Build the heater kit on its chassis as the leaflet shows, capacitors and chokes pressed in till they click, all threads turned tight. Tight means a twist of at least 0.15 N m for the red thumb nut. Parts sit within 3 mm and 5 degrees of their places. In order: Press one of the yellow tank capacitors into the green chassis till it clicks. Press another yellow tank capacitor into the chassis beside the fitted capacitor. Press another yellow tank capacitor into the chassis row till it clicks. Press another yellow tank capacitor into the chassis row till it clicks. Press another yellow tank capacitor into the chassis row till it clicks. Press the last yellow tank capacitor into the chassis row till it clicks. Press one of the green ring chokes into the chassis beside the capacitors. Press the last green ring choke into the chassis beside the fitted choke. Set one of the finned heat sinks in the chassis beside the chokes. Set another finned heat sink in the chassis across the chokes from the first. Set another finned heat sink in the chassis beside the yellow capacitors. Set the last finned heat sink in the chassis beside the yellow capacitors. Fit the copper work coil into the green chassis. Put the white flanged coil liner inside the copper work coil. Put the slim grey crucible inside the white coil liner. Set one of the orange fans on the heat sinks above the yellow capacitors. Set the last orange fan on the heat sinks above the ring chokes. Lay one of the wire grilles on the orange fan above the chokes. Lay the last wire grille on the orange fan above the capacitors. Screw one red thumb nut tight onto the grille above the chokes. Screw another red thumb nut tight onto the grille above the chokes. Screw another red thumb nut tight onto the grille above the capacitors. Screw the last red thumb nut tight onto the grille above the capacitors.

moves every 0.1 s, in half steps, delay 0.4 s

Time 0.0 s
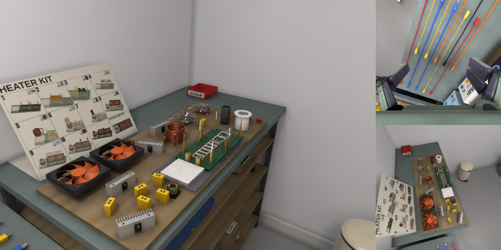C525 R356581286500600500401500510120e438547262

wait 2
B501498501
B502497502
B502495503
B503494503
B504492504
B505490505
B505488506
B506486506
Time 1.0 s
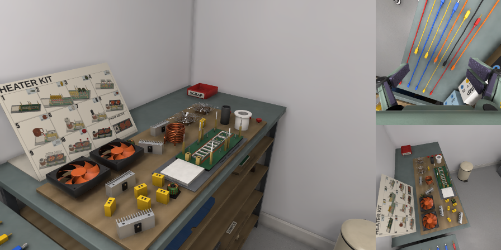C525 R356581286500600500400500510120e439547263

B507485507
B508484508
B508483509
B509481510
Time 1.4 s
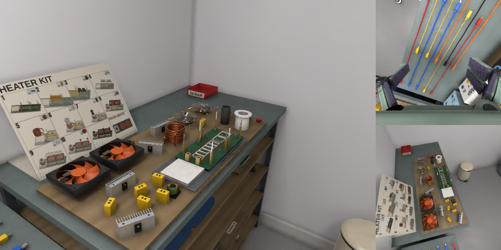C525 R358581287500600500400500508120e442547264

B510479511
B511478511
B512476512
B512474513
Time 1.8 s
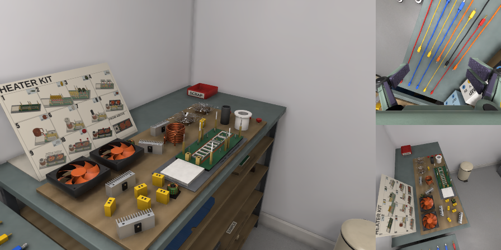C525 R362581287500600500400500506120e446547267

B513473514
B513472514
B515471515
B515469516
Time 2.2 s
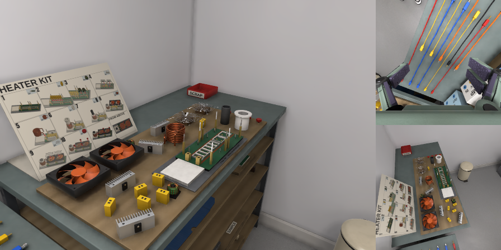C525 R366581288500600500400500503120e451547271

B516467516
B516466517
B517466517
B517465518
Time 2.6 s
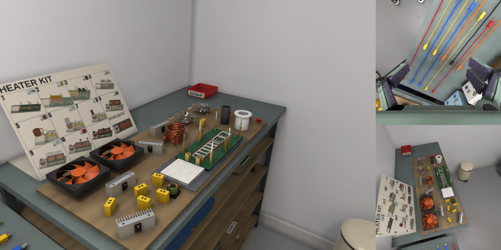C525 R371581290500600500400500498120e457547276

B518464518
B518462519
B519460520
B520459521
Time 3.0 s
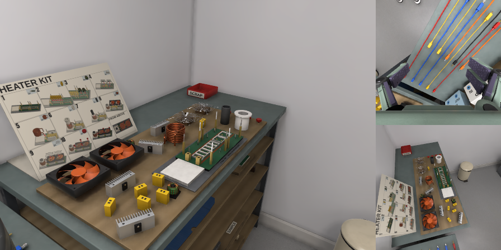C525 R378581292500600500400500494120e464547282

B521459521
B521459521
B521458521
B521456522
